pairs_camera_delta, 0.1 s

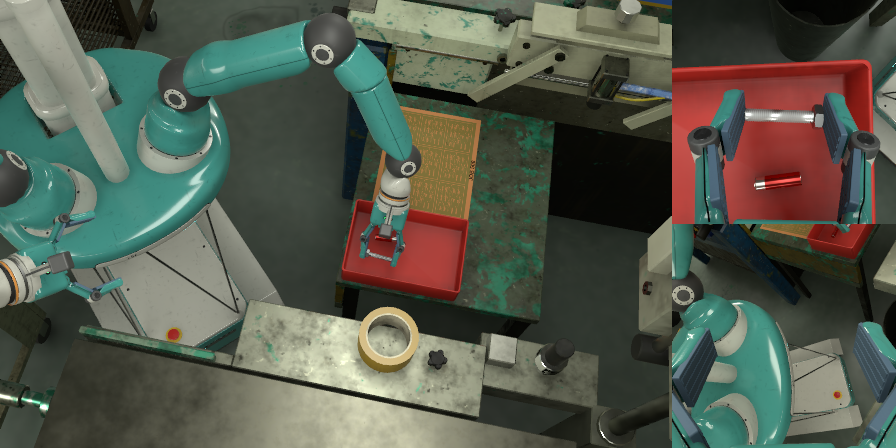R -350 38 1052, 61 -27 74, 37 93 3, 96. L 93 67 1493, -17 83 53, -96 -26 10, 56. Camera 2180, 2 -43 -90

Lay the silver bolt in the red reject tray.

R: position x=+1 y=+0 z=+0 | L: position x=-1 y=+15 z=+31 rotation rx=+0.0 ry=+0.0 rz=-0.1 grip=-9
